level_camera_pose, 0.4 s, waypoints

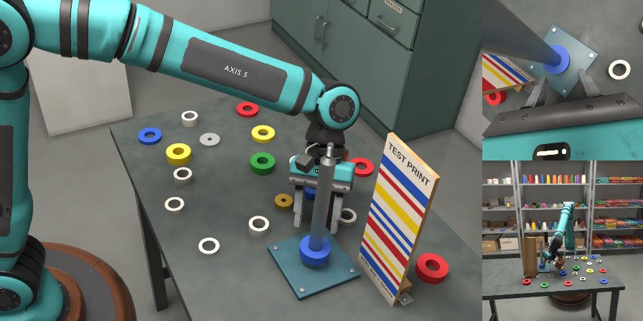R 144 746 671, -7 89 -45, -94 8 32, 57. Camera 812, 0 66 75, 100 -1 0
R536687418493589455406508532057

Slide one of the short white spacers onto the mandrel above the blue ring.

R555691435486590458405500532057
